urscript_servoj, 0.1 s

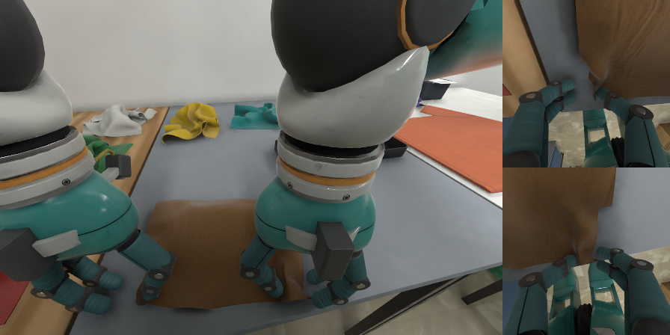R joints 70 44 -79 128 -108 86 20, 258 -84 21, -12 0 -99, -21 -98 2, 30, tips 0 -24 145, 12 23 146, -12 23 146. L joints 88 48 -98 123 -99 67 -6, 294 100 20, -11 0 -99, -17 -99 2, 30, tips 0 24 146, 12 -23 146, -12 -23 147. Torso joints 480. Base. Head -12 38. Camera 193 -18 248, 77 -17 -61, -21 -98 0
servoj([1.2193, 0.7640, -1.3734, 2.2277, -1.8783, 1.4938, 0.3531]) # right
rq_move(195) # right
set_thumb([0.000, -0.024, 0.145]) # right
set_index([0.012, 0.023, 0.146]) # right
set_middle([-0.012, 0.023, 0.146]) # right
servoj([1.5418, 0.8320, -1.7043, 2.1457, -1.7317, 1.1623, -0.1002]) # left
rq_move(195) # left
set_thumb([0.000, 0.024, 0.146]) # left
set_index([0.012, -0.023, 0.146]) # left
set_middle([-0.012, -0.023, 0.147]) # left
set_torso([0.480])
set_base([0.000, 0.000, 0.0000])
set_head([-0.2107, 0.6608])

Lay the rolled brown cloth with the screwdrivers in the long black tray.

servoj([1.2196, 0.7638, -1.3731, 2.2271, -1.8774, 1.4939, 0.3524]) # right
set_middle([-0.012, 0.023, 0.147]) # right
servoj([1.5425, 0.8309, -1.7048, 2.1468, -1.7342, 1.1637, -0.0970]) # left
rq_move(193) # left
set_index([0.012, -0.023, 0.147]) # left
